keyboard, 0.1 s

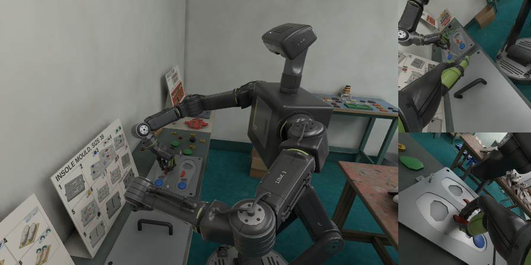R -118 658 963, 1 100 0, 100 -1 -2, 12, tips 15 31 125, 24 57 126, 7 59 125, -10 41 64, -21 39 58. L -102 617 609, 0 100 1, -12 1 -99, 0, tips 65 -95 79, 23 -80 105, 5 -84 111, -13 -78 106, -31 -68 91. Base. Camera 699, 2 44 90, 100 -5 0

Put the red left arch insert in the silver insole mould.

R> f1 e2 x12
